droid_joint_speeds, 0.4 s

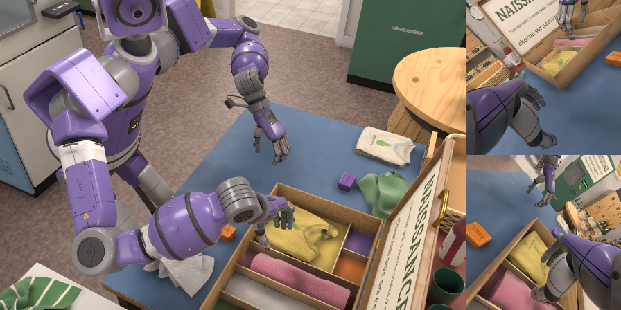R joints 68 40 -33 106 75 -79 -52, 514 -127 923, 29 -2 -96, 3 100 -1, 52, tips 15 13 124, 21 80 125, 4 80 125, -13 81 122. L joints 56 71 -52 144 35 -65 55, 374 171 878, -2 -5 -100, -95 31 0, 57, tips 15 -11 125, 21 -82 125, 4 -83 126, -12 -83 122. Torso joints 418. Base. Camera 696 -706 1699, -33 67 -66, 89 45 0

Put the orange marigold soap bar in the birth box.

[-0.43, 0.24, 0.04, 0.85, -0.36, 0.16, 0.56, 0.40, 0.000, -0.006, 0.000, 0.000, 0.003, 0.000, 0.000, 0.006, 0.000, 0.000, 0.006, 0.000, 0.00, 0.00, 0.00, 0.00, 0.00, 0.00, 0.00, 0.41, 0.000, 0.000, 0.000, 0.000, 0.000, 0.000, 0.000, 0.000, 0.000, 0.000, 0.000, 0.000, 0.000, 0.000, 0.000, 0.000]
